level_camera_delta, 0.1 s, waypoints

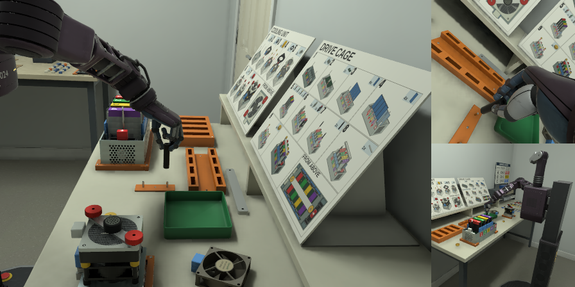R -98 339 822, 1 100 1, 99 -1 11, 7, tips 13 28 104, 20 46 106, 5 49 106, -8 34 53, -18 33 48. Base. Camera 458, 2 37 93, 100 -6 0

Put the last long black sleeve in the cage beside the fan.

R493470508499500501493t501506498i499496499m500496498r500500499l500500498 B500499500
